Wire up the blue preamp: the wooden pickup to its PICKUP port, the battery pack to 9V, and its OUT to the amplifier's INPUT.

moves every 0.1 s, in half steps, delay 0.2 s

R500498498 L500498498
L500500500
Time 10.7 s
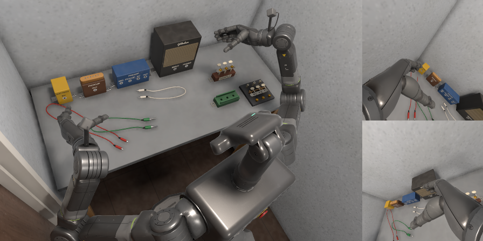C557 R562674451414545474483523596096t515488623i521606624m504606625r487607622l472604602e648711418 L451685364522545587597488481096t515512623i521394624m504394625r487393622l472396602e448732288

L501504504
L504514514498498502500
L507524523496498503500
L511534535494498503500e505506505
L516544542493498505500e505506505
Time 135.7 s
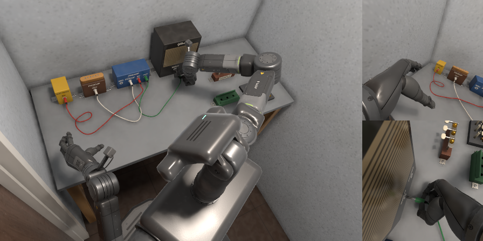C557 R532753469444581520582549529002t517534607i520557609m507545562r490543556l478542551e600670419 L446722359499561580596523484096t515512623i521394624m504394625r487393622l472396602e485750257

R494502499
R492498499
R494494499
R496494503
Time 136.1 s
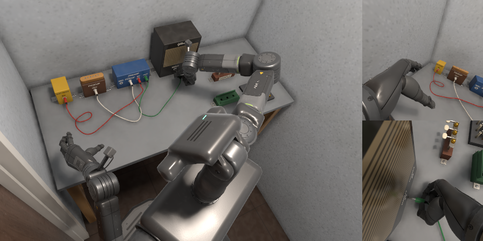C557 R532754469444581520582549529002t517534607i520557609m507545562r490543556l478542551e600670419 L446722359499561580596523484096t515512623i521394624m504394625r487393622l472396602e485750257

R499496504
R499498506
R497498504
hold
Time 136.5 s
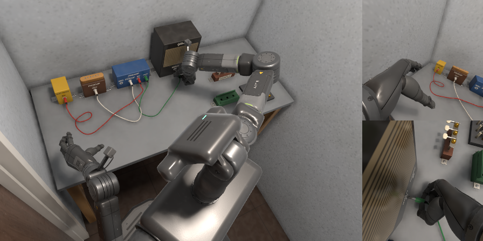C557 R531754470444581520582549529002t517534607i520557609m507545562r490543556l478542551e599670419 L446722359499561580596523484096t515512623i521394624m504394625r487393622l472396602e485750257

hold
hold
R498498500500502500500t502510495i501489493m500500501
R497498504t502512494i501488492
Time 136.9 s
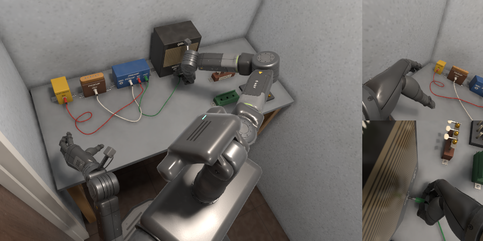C557 R531754470444581520582549529002t517534607i520557609m507545562r490543556l478542551e599670420 L446722359499561580596523484096t515512623i521394624m504394625r487393622l472396602e485750257

R493498507500504502500i502488492
R493498509500504502500
R489496511502504502500t503515492i499485490
R490496513502504502500t504518489i500482487
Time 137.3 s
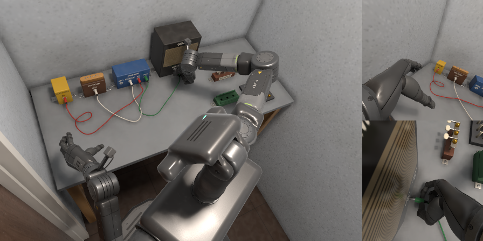C557 R531754471444580521582550527002t517534607i523556608m507545563r490543556l478542551e598670420 L446722359499561580596523484096t515512623i521394624m504394625r487393622l472396602e485750257

R490496513502504502500t505521488i502481486
R494498513502504502500t505523485i505479485
R494498513504504501500t506525483i506477483
R492498515504504501500
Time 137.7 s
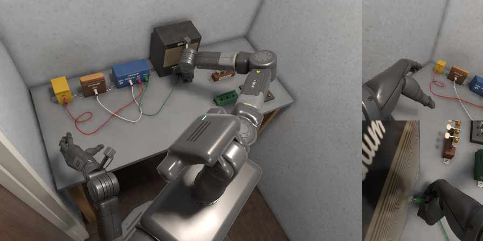C557 R529754473444579523582551526002t516534606i519556608m507545563r490543556l478542551e596670421 L446722359499561580596523484096t515512623i521394624m504394625r487393622l472396602e485750257

R490498517502504502500
R490498517502504502500i506477482
R490498517502504502500
R492498517502504502500
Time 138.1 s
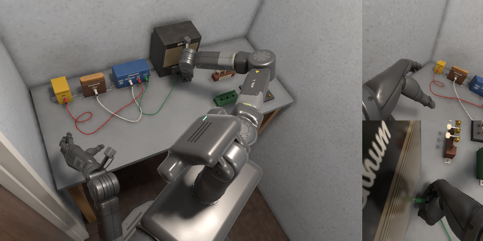C557 R528753475443578526582551525001t515534606i519556608m507545563r490543556l478542551e595670421 L446722358499561580596523484096t515512623i521394624m504394625r487393622l472396602e485750257

R492496515502506502500
Re489494506
hold
hold
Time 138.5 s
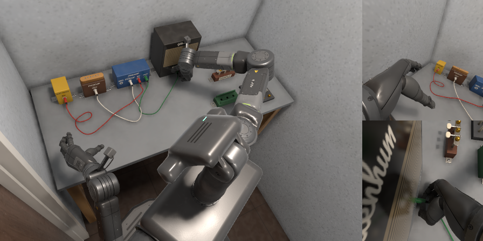C557 R528753476444577529583552523001t515535606i518556608m507545563r490543556l478542551e594671422 L446722358499560580596523484096t515512623i521394624m504394625r487393622l472396602e485750257

hold
R494498503502500500500
R497498494
R497498492
Rt506520488i504482488
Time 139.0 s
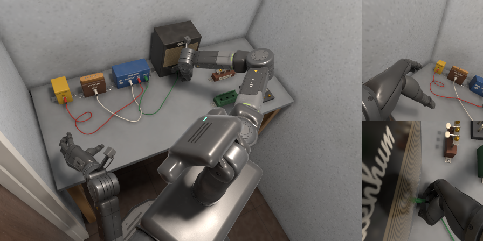C557 R528753476444577529583552523001t515535606i518556608m507545563r490543556l478542551e594670422 L446722359499561580596523484096t515512623i521394624m504394625r487393622l472396602e485750257

Rt501507497i501493497
Rt499500500i500500501
Rt499499500i500501500
Rt500498499i500501499
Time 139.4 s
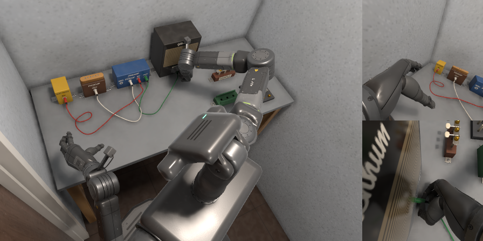C557 R528753476444577530583551523001t515534607i518557608m507545563r490543556l478542551e595670422 L446722359499561580596523484096t515512623i521394624m504394625r487393622l472396602e485750257

Rt500497499i500501499
Rt500494500i499506499m500500502r500499501l500499501
Rt501494500i499509499m500499506r500499502l501497503
Rt502497500i499508499m500498507r500498506l500499504
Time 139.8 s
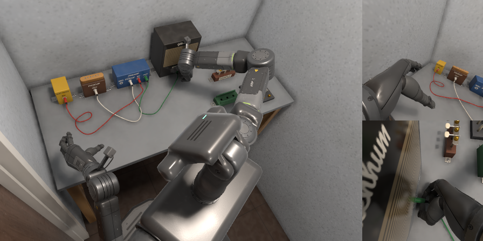C557 R528753476444577530583552523005t515532606i518560608m507545563r490543556l478542551e594670422 L446722359499561580596523484096t515512623i521394624m504394625r487393622l472396602e485750257

Ri500503500m500499507r500499504l500499503
R502498498i500499500m500500505l500500505
R509488491502502500500r500498503
R517472480504502501500m500500502r500498503l501500504
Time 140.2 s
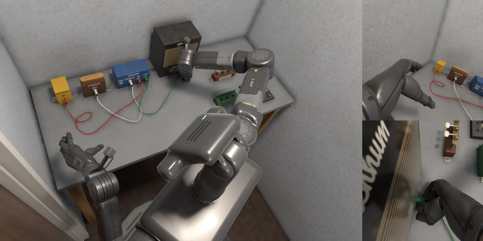C557 R528753475444577530583551523014t517527606i517568607m507543570r490541561l478540554e594670422 L446722359499561580596523484096t515512623i521394624m504394625r487393622l472396602e485750257

R527456464510506503500r500499503
R532448453517512506500
R533444441527518508500r500501501
R529444434536522509500r500501501
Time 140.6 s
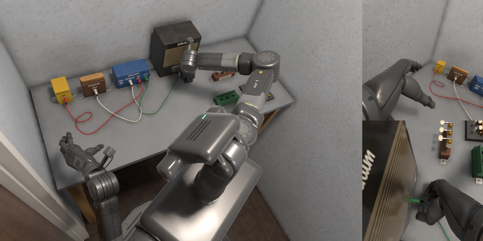C557 R531749472444576533583551523013t517527606i517567607m507543574r490539564l479539559e601670419 L446722359499561580596523484096t515512623i521394624m504394625r487393622l472396602e485750257

R528446426533524508500r500501501
R532450421525522507500
R532456423513518504500e538512465
R531462429504514501500
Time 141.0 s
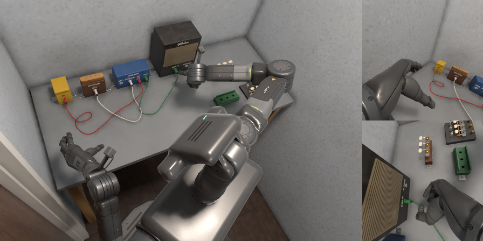C557 R538738460446563555583551522013t517527606i517567607m507543574r490540565l479539560e612671411 L446722359499561580596523484096t515512623i521394624m504394625r487393622l472396602e485750257

R525472442500510500500
R517478457500508500500
R509488475
R502494488
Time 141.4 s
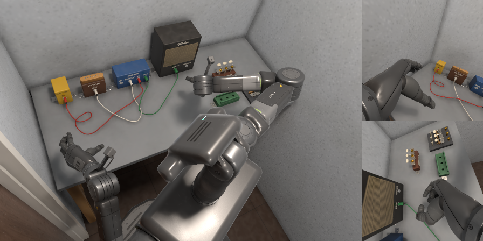C557 R545730446451559564584552516013t517527606i517567607m507543574r490540566l479539560e619673405 L446722359499561580596523484096t515512623i521394624m504394625r487393622l472396602e485750257

R499498496
R498498498
hold
hold
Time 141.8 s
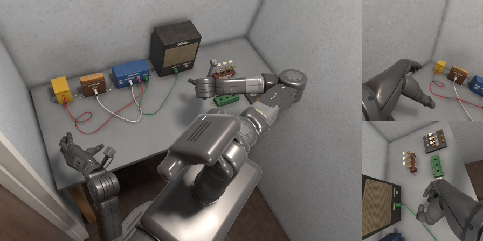C557 R546728443452559565584552515013t517527606i517567607m507543574r490540566l479539560e621673404 L446722359499561580596523484096t515512623i521394624m504394625r487393622l472396602e485750257

hold
hold
hold
hold
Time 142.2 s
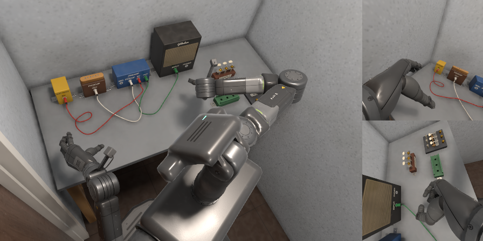C557 R546728443452559565584552515013t517527606i517567607m507543574r490540566l479539560e621673404 L446722359499561580596523484096t515512623i521394624m504394625r487393622l472396602e485750257

hold
hold
hold
hold
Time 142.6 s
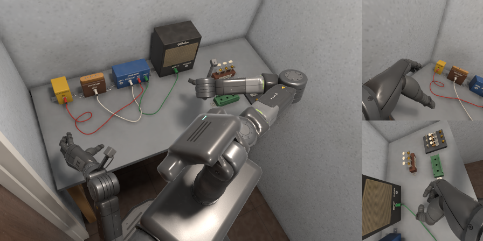C557 R546728443452559565584552515013t517527606i517567607m507543574r490540566l479539560e621673404 L446722359499561580596523484096t515512623i521394624m504394625r487393622l472396602e485750257

done
